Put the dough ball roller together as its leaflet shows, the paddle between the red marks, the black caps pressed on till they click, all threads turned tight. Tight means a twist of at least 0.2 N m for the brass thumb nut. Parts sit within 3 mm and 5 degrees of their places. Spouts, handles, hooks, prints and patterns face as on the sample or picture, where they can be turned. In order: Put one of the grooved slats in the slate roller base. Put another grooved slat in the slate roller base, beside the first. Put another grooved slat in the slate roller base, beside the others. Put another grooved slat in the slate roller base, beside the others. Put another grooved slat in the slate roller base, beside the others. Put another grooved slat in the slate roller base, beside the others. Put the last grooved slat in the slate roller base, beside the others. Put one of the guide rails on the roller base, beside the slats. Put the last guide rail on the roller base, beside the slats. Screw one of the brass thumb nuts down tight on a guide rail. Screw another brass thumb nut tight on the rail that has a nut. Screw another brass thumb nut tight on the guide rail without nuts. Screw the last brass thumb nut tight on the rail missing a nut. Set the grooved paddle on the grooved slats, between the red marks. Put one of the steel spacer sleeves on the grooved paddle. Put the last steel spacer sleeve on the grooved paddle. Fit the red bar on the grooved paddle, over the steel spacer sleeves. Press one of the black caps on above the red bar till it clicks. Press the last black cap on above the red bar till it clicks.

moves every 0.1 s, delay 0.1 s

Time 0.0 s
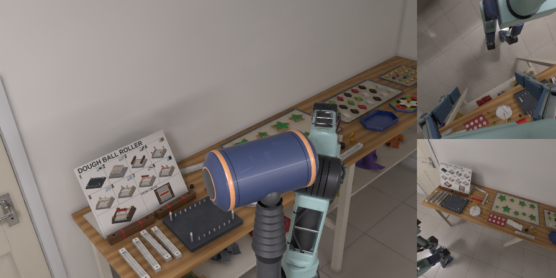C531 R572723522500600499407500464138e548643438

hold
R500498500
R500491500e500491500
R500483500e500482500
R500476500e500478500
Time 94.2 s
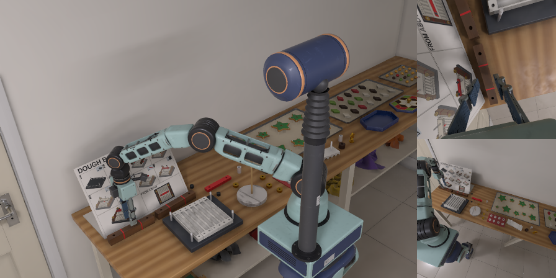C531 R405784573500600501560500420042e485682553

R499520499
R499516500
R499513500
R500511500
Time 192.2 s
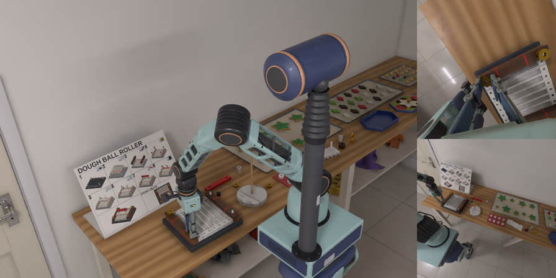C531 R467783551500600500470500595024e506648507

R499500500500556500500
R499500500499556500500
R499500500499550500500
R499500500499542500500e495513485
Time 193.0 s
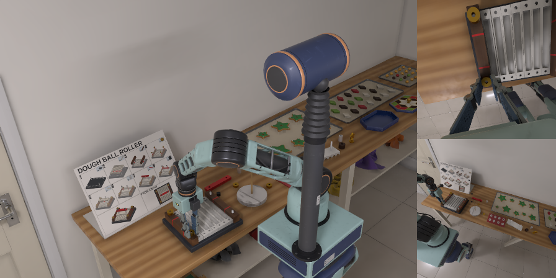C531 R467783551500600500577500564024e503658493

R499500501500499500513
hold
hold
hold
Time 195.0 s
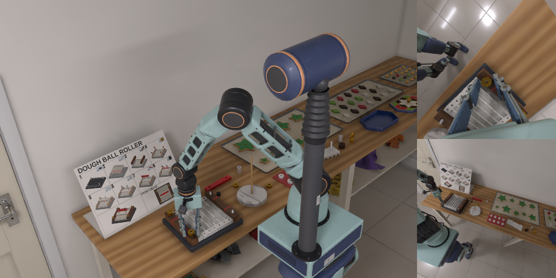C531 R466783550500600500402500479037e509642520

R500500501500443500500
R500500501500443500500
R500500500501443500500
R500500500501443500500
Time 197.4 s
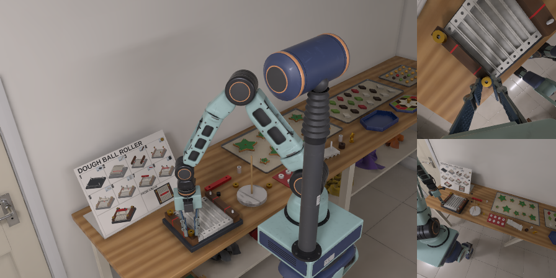C531 R466783550500600500599500510025e516640549

R500500500500514500500
R500501500500528500500
R500501500499541500500e496499484
R500500500499549500500
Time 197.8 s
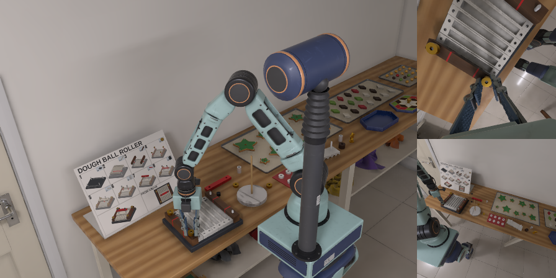C531 R466783550500600500598500482024e515640547

R500500500500553500500
R500500500500555500500
R500500500500554500500
R500500500499554500500
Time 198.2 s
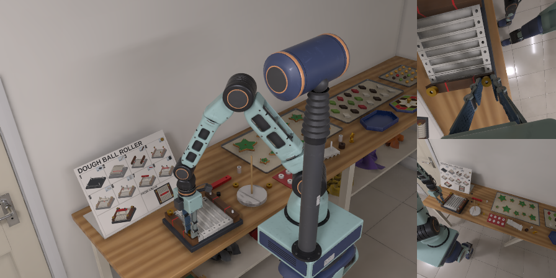C531 R467783550500600500555500417024e514639540

R499500500499554500500
R499501500499554500500
R499501500499555500500
R499501500499555500500
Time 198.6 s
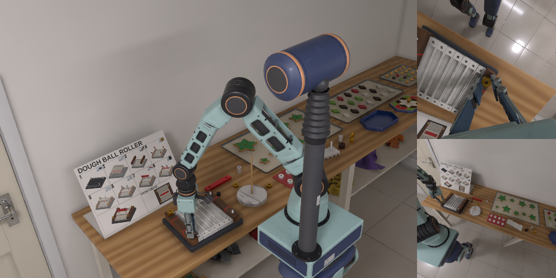C531 R467783550500600500477500403024e512640533

R499501500499554500500e495504480
R499501500499555500500
R499501500500554500500
R499501500500555500500
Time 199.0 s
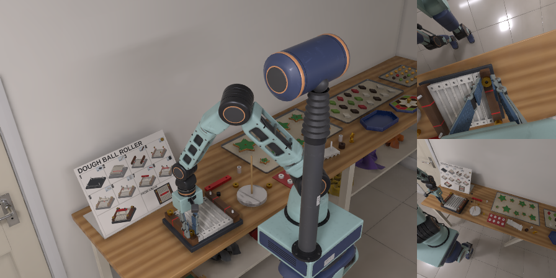C531 R467783550500600500413500450024e510641524

R500501500500554500500
R500501500500555500500
R500501500499555500500
R500501500499554500500e494509479
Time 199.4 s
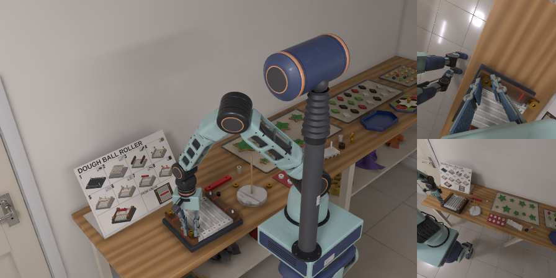C531 R467783550500600500404500529024e508644516

R500501500500554500500
R500501500500553500500
R500501500500546500500
R500501501500537500500
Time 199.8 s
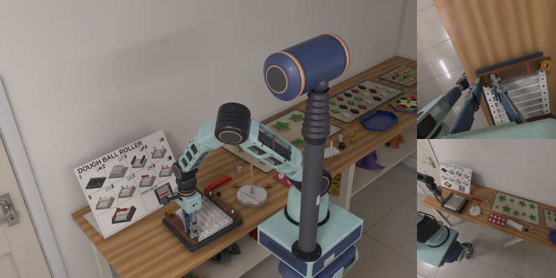C531 R466783550500600500452500588026e506647508

R500501500500521500500
hold
hold
R500501500500508500500
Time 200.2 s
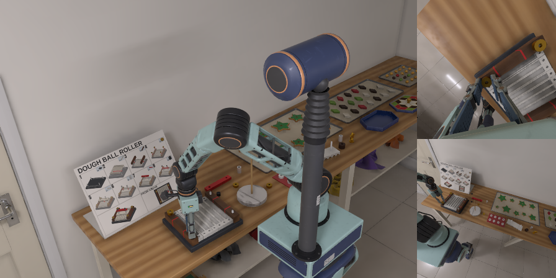C531 R466783550500600500476500597026e506649504

R500501500500515500500
R500501500500518500500
R500501500500517499500e497507491
R500501500500510499500
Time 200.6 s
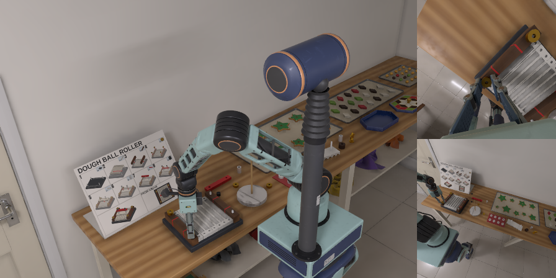C531 R466783551499600500497500600026e505650503

R500500500500503500500
hold
hold
R500500500500507500500
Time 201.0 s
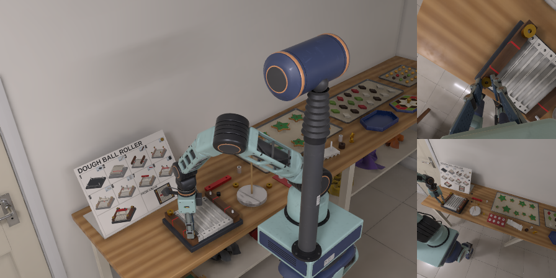C531 R466783551500600500503500600025e505652501

R500500500499514500500
R500500500499517500500
R500500500500516500500
R499500500500512500500
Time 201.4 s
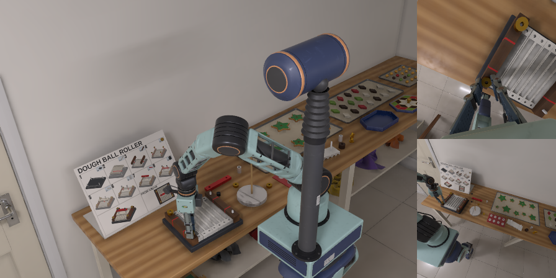C531 R466783551500600500521500598025e504652500

hold
hold
R500499500500501500512
hold
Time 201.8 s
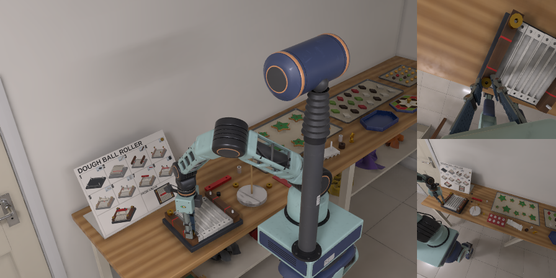C531 R466784551500600500527500596025e504653499

hold
hold
hold
hold
R501492500500499500500
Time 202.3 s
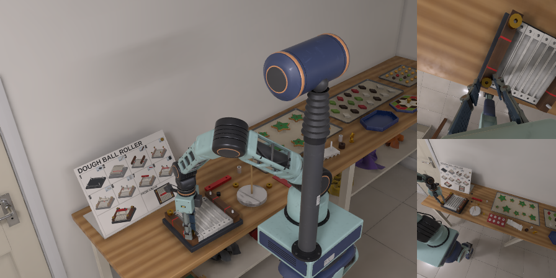C531 R466783551500600500528500596037e504653499

R503483501500496500500
R508479504500486500500e514485503
R513479507500476500500e517481508
R515482509500472500500
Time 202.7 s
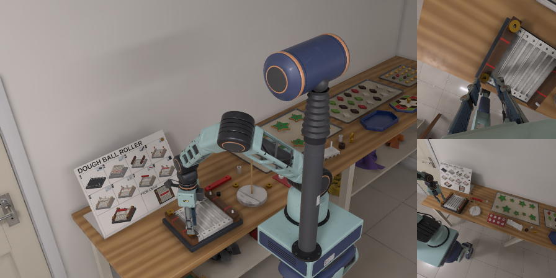C531 R469776552500600500514500599037e508649500

R515485509500473500500
R514488509501475500500
R514489508501475500500
R518488510501468499500
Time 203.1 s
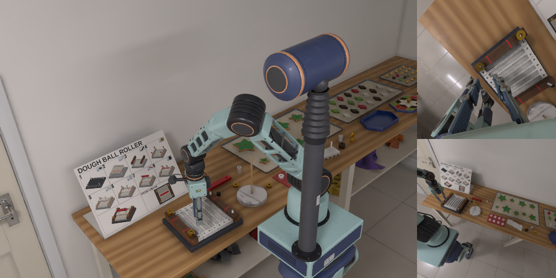C531 R475770556499600500474500597037e516641506

R522487513501461499500
R522489514500459500500
R522493513500460500500
R518496510501467499500
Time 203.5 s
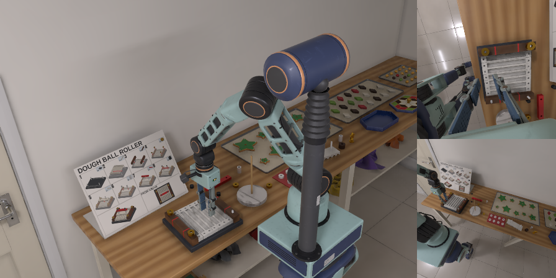C531 R484765561499600500426500568037e525633515

R515498508501473499500
R513500508500475500500
R514501509500474500500
R514501509501474500500
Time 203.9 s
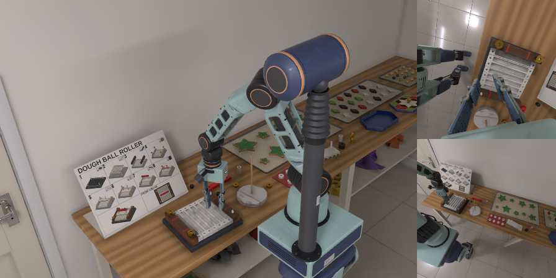C531 R490765564499600500405500531037e531629522

R514501507501475499500
R510502506500481499500
R506502504500488500500
R503502502500494500500
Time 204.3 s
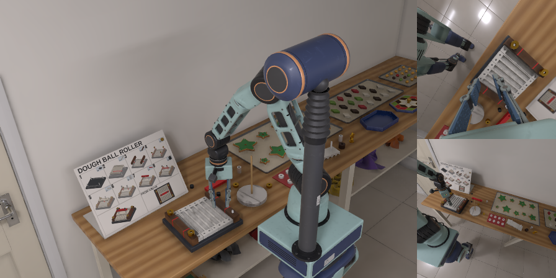C531 R495765568500600500400500499037e534627527

hold
hold
hold
hold
B500498500
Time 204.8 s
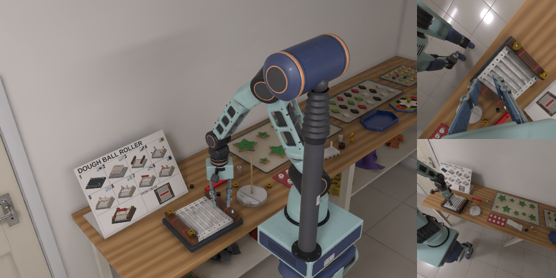C531 R496765568500600500400500495037e535627528

B500493500
B500487500
B500482500
B500478500
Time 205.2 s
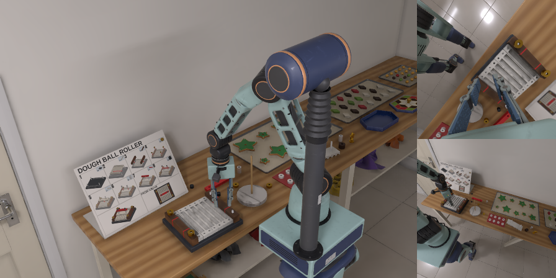C531 R498765569500600500400500496037e537627529

B500475500
B500471500
B500467500
B500465500
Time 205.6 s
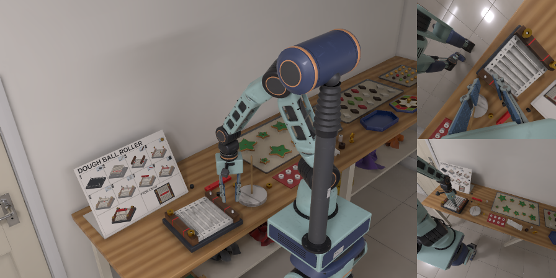C531 R506765576500600500400500496037e545627536

B500464500
B500464500
B499463500
B499464500
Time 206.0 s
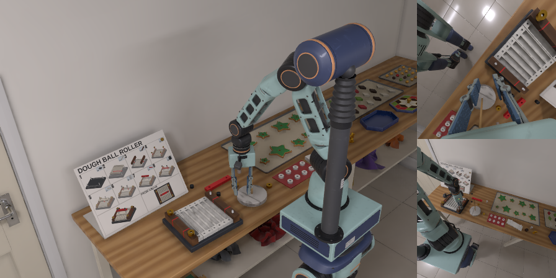C531 R518765586500600500400500496037e557627546

B500465499
B500467499
B500470500
B500474500
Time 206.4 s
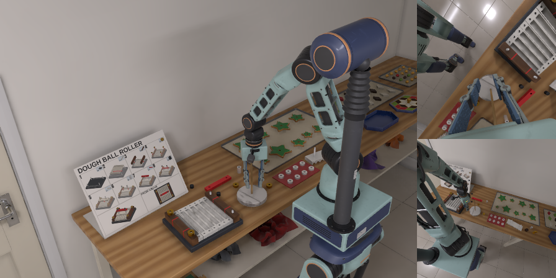C531 R530765596500600500400500496037e569627556

B500478500
B500482500
B500487500
B500492500
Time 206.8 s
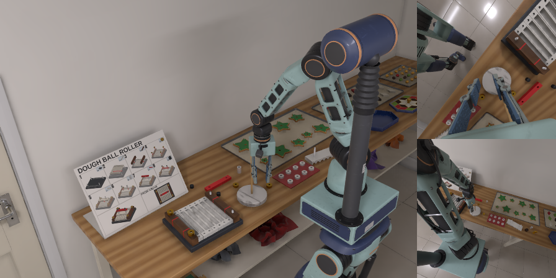C531 R538765602500600500400500496037e577627562

hold
hold
hold
hold
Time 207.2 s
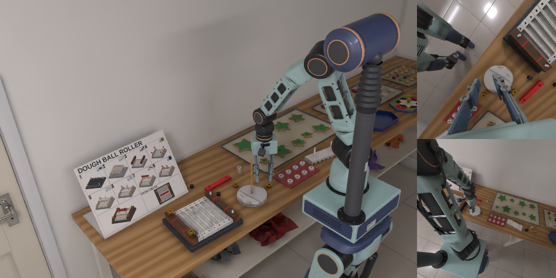C531 R539765603500600500400500496037e578627563

hold
hold
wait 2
R511502502500491500503
R521504503500482500500
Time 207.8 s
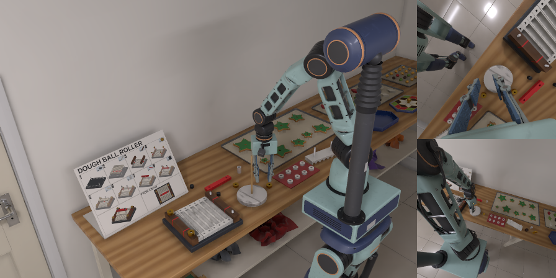C531 R540766603500600500400500494037e578627563

R526505504500478500500
R525507505500477500500
R523510509501472500500
R521513514501465499500
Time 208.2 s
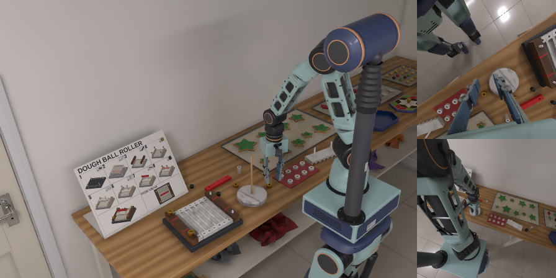C531 R551768605500600499408499461040e583626567

R515515520501459499500
R508517525501455499500
R501515525500458500500
R497513522500464500500
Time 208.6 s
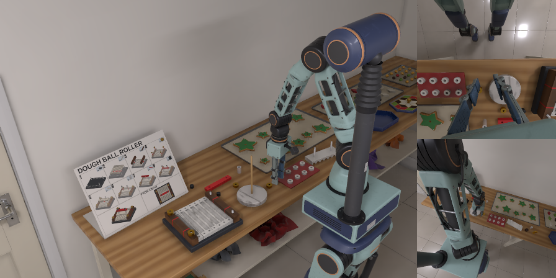C531 R556775614500600500447500415040e579628576

R496510518501471500500
R495509516501474500500
R493511520501470500500
R492514525501464500500
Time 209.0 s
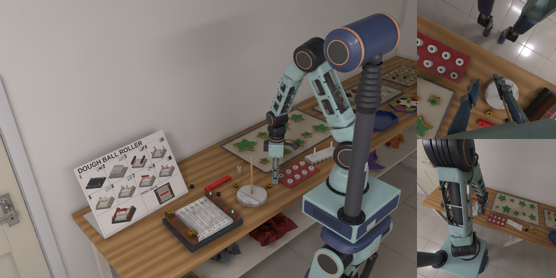C531 R554779622500600500489500401040e575631585

R492516524501465500500
R494515520500470500500
R495513514500479500500
R497511509501488500500e494508511
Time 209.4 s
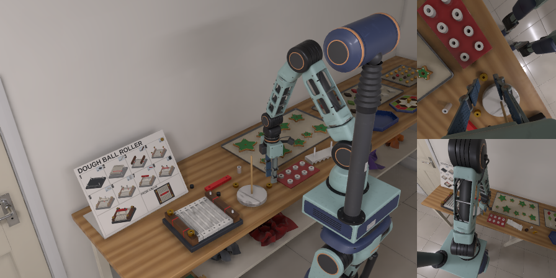C531 R550786632501600499536499407040e572637597

R499506504501495501500e496504504
hold
R501500500500500500500
hold
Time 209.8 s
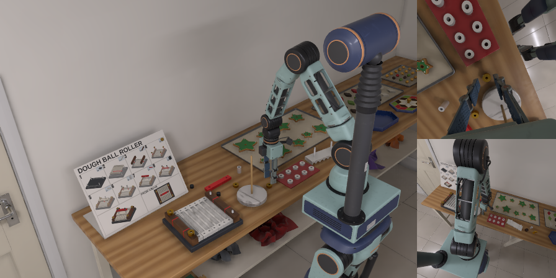C531 R550788633500600500543500410040e570639600

hold
hold
hold
R498507499
R497515499
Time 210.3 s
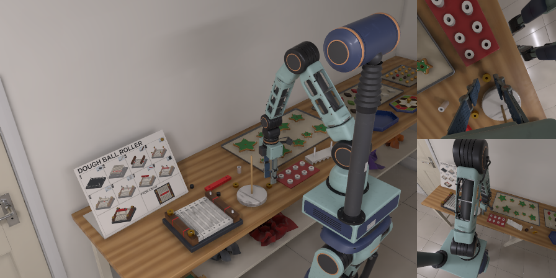C531 R550789633500600500543500410040e570639600

R498518500
R499515500
R499512500
R500510500
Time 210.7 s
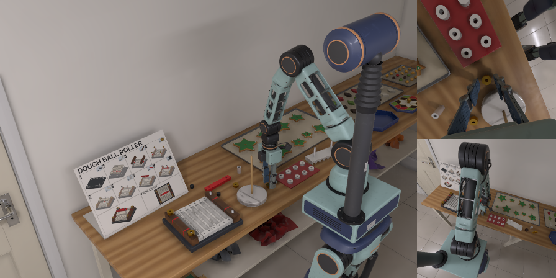C531 R549796633500600500543500410040e567644604

R500506500
R500502500
hold
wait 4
R500500500500500500473
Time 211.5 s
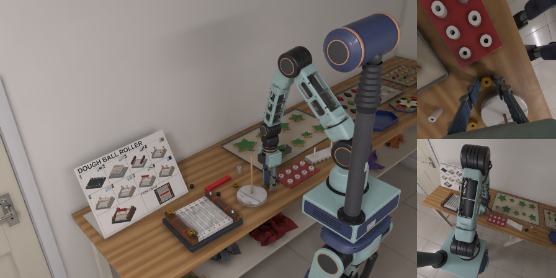C531 R549798633500600500543500410040e566645606

hold
hold
hold
hold
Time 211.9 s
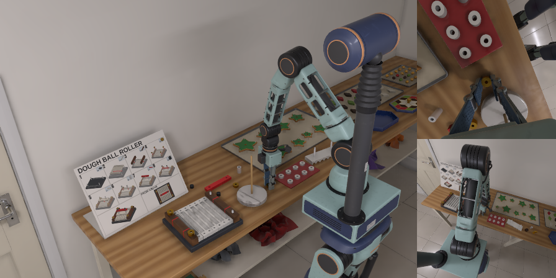C531 R549798633500600500543500410024e566645606

hold
hold
hold
R500491500
R498480500500499500500
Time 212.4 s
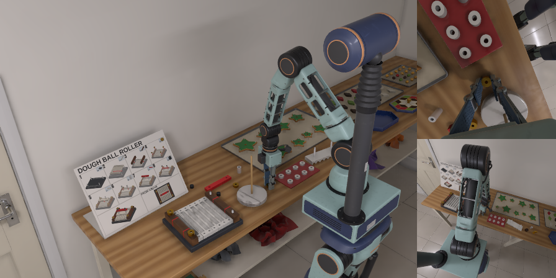C531 R549797633500600500543500410024e566645606

R493467501500496500500
R485459502500492500500
R473455503500486500500
R465455505500482499500
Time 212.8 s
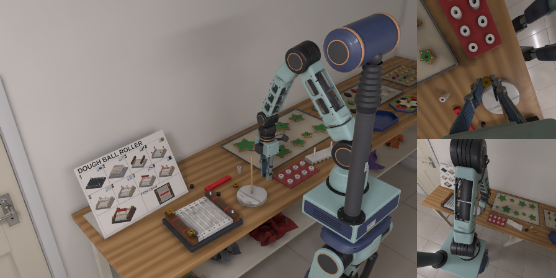C531 R544783633500600500551500414024e571638598

R464462505500482499500
R467470505500483500500
R473478503500486501500
R476481502500486501500
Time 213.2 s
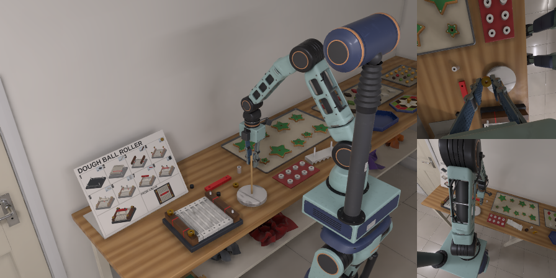C531 R530767636500600500571500430024e573634592

R469478498500479500500
R463475491500470500500e494501495
R463479479501461500500
R469486468501455500500
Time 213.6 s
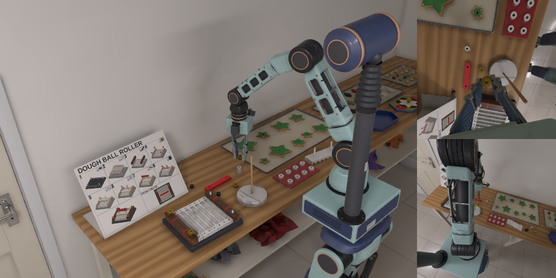C531 R516758633500600500592500460024e572635591

R477493459500452500500
R485500454500452501500
R492507448500452501500
R497512443500452500500
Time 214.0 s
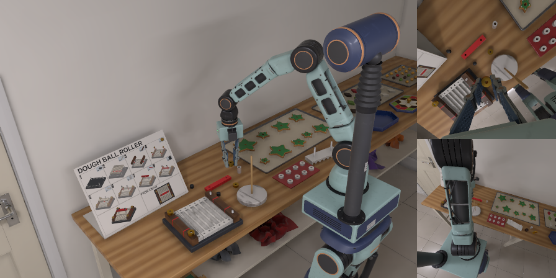C531 R507756615500600501595500531024e572633587

R498515443500453499500
R499519443499453499500
R500525446499456500500
R500529452499461500500e484507495
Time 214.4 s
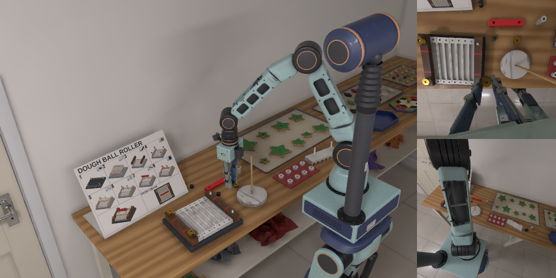C531 R507763590500600501552499585024e571633584

R500530466499472500500e481511499
R499530479500483500500e481513508
R500523492500492501500
R500516498
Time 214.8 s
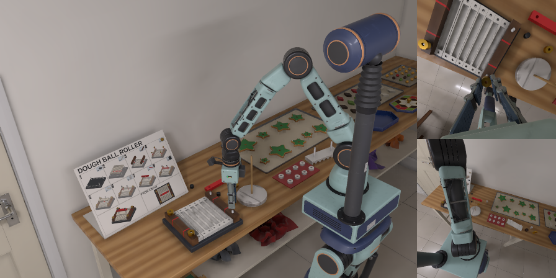C531 R507776577500600500517500598024e563637584

R500507499
R500502500
hold
hold
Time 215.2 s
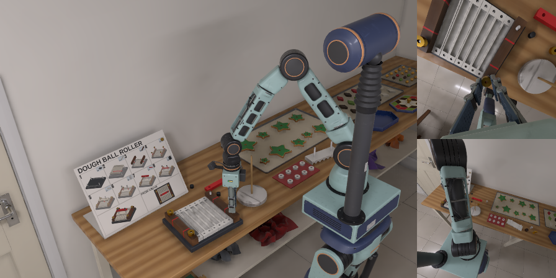C531 R507779577499600500517500599024e561639585

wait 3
R499502502500500499500
R499503504
R499503503
R500501501
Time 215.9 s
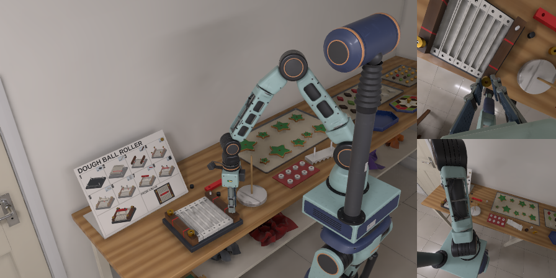C531 R507779578500600500517500599024e560640586

hold
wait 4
R500501500
R500503500
R500504500
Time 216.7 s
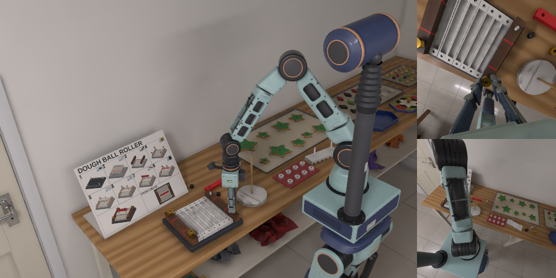C531 R507780578500600500517500599024e560640586

R500504500
hold
hold
hold
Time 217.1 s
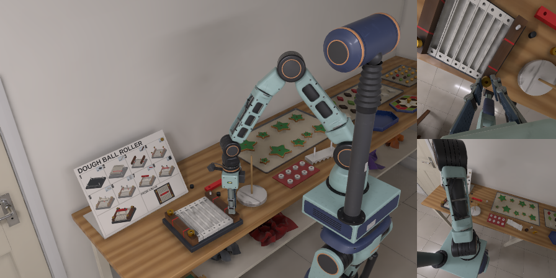C531 R507781578500600500517500599024e559641586

R500502500
R500504500
hold
hold
R499500500500500500500
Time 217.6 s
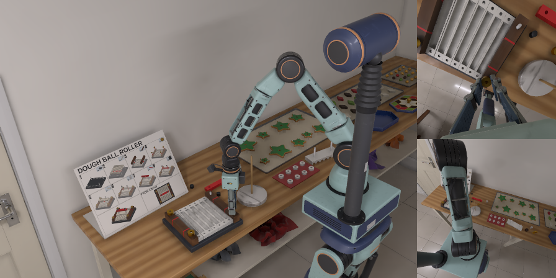C531 R507782578500600500517500599024e558641586

hold
R499500500500502500500
R499500500500514500500
R499500500500529500500
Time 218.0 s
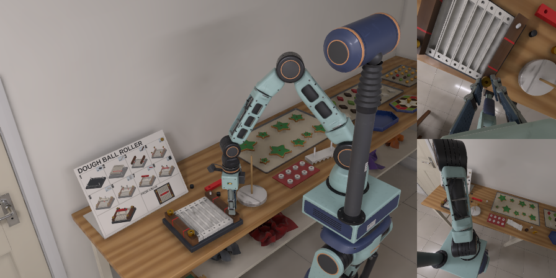C531 R507782578501600500520500598024e558641586

R499500500499542500500
R499500500499551501500
R499500500500557501500e497497479
R499500500500557501500
